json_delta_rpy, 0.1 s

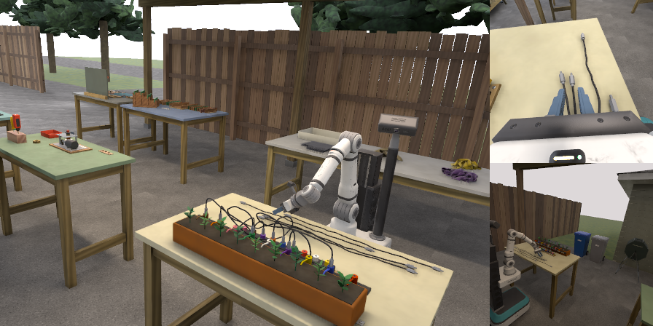R 441 -198 59, 4 -77 -64, -100 -4 -1, 25. Base. Camera 1868 740 816, -74 -61 -29, -65 76 6

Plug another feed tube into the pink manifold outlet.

{"arm": {"position": {"x": -0.4, "y": -10.0, "z": -4.8}, "rotation": {"roll": 0.0, "pitch": 0.0, "yaw": 0.2}, "grip": 0.19}}
